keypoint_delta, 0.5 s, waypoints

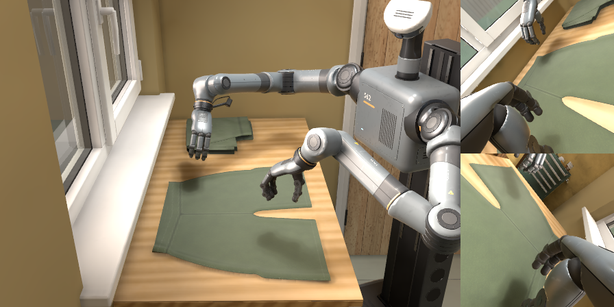R -112 753 1514, -20 98 0, 3 1 -100, 50, tips 17 14 124, 27 79 125, 6 80 125, -16 80 121. L 139 744 1213, -1 100 -1, 88 1 -47, 49, tips 17 -14 123, 27 -80 125, 6 -80 125, -16 -80 121. Base. Camera 880, -1 45 89, 100 2 0

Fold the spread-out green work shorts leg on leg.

R467529497513503503516502494t500500500i500500500m500500500r500500500 L517519685482500474520500530t500500500i500500500m500500500r500500500 B500500500
